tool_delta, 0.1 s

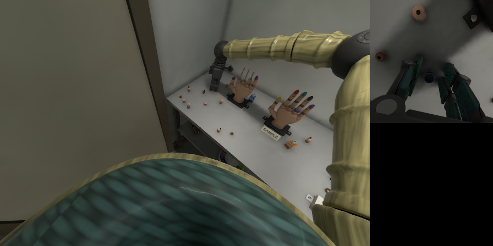R 192 586 687, 0 100 -1, -27 -1 -96, 41. Camera 1367, 0 83 56, 100 0 0

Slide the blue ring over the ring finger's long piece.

R499500502500500500500
